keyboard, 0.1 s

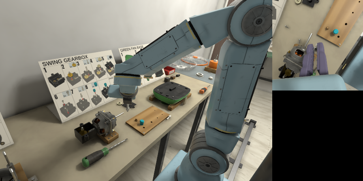R -5 344 556, 4 82 57, 100 0 -7, 8. Base. Camera 509, 3 47 88, 100 -7 0

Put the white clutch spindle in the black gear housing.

> a20 r6 s9 q8 x8
